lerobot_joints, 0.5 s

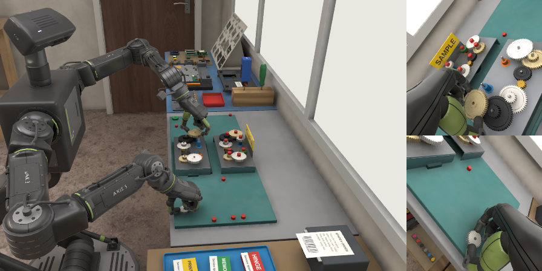R joints 68 77 -71 123 68 -58 30, 442 -282 10, -1 0 -100, 94 34 0, 12, tips 18 28 106, 18 65 108, 6 43 68, -10 40 60, -21 39 54. L joints 103 39 -99 109 73 -58 47, 501 70 70, -1 0 -100, -87 50 0, 30, tips 15 -16 110, 15 -78 111, 6 -45 62, -10 -42 56, -21 -41 51. Torso joints 291. Base. Camera 401 -1081 715, 10 87 -49, 99 -10 2
{"right_j1.pos": 68.4, "right_j2.pos": 76.7, "right_j3.pos": -70.5, "right_j4.pos": 122.6, "right_j5.pos": 67.7, "right_j6.pos": -58.4, "right_j7.pos": 30.2, "right_grip.pos": 12, "right_thumb_x.pos": 17.9, "right_thumb_y.pos": 27.5, "right_thumb_z.pos": 106.4, "right_index_x.pos": 17.8, "right_index_y.pos": 64.9, "right_index_z.pos": 108.0, "right_middle_x.pos": 6.4, "right_middle_y.pos": 43.3, "right_middle_z.pos": 67.6, "right_ring_x.pos": -9.7, "right_ring_y.pos": 39.9, "right_ring_z.pos": 60.0, "right_little_x.pos": -21.0, "right_little_y.pos": 39.3, "right_little_z.pos": 54.5, "left_j1.pos": 103.1, "left_j2.pos": 38.7, "left_j3.pos": -99.3, "left_j4.pos": 108.7, "left_j5.pos": 73.3, "left_j6.pos": -58.2, "left_j7.pos": 47.4, "left_grip.pos": 31, "left_thumb_x.pos": 14.9, "left_thumb_y.pos": -16.3, "left_thumb_z.pos": 109.5, "left_index_x.pos": 15.3, "left_index_y.pos": -78.1, "left_index_z.pos": 111.3, "left_middle_x.pos": 6.3, "left_middle_y.pos": -45.1, "left_middle_z.pos": 62.4, "left_ring_x.pos": -9.7, "left_ring_y.pos": -42.5, "left_ring_z.pos": 56.0, "left_little_x.pos": -21.5, "left_little_y.pos": -41.3, "left_little_z.pos": 51.0, "t1.pos": 290.9, "forward.pos": 0.0, "left.pos": 0.0, "turn_left.pos": 0.0}

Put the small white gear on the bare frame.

{"right_j1.pos": 70.9, "right_j2.pos": 72.9, "right_j3.pos": -68.9, "right_j4.pos": 123.3, "right_j5.pos": 67.8, "right_j6.pos": -63.6, "right_j7.pos": 33.3, "right_grip.pos": 0, "right_thumb_x.pos": 18.1, "right_thumb_y.pos": 30.3, "right_thumb_z.pos": 104.3, "right_index_x.pos": 18.6, "right_index_y.pos": 60.1, "right_index_z.pos": 105.9, "right_middle_x.pos": 6.4, "right_middle_y.pos": 44.3, "right_middle_z.pos": 63.6, "right_ring_x.pos": -9.7, "right_ring_y.pos": 40.9, "right_ring_z.pos": 57.0, "right_little_x.pos": -21.1, "right_little_y.pos": 40.3, "right_little_z.pos": 52.5, "left_j1.pos": 102.1, "left_j2.pos": 38.7, "left_j3.pos": -99.6, "left_j4.pos": 108.8, "left_j5.pos": 72.1, "left_j6.pos": -57.6, "left_j7.pos": 47.8, "left_grip.pos": 29, "left_thumb_x.pos": 14.9, "left_thumb_y.pos": -17.3, "left_thumb_z.pos": 109.5, "left_index_x.pos": 15.3, "left_index_y.pos": -77.1, "left_index_z.pos": 111.3, "left_middle_x.pos": 6.3, "left_middle_y.pos": -44.9, "left_middle_z.pos": 63.1, "left_ring_x.pos": -9.8, "left_ring_y.pos": -42.4, "left_ring_z.pos": 55.9, "left_little_x.pos": -20.8, "left_little_y.pos": -40.4, "left_little_z.pos": 51.7, "t1.pos": 290.9, "forward.pos": 0.1, "left.pos": 0.2, "turn_left.pos": 0.0}
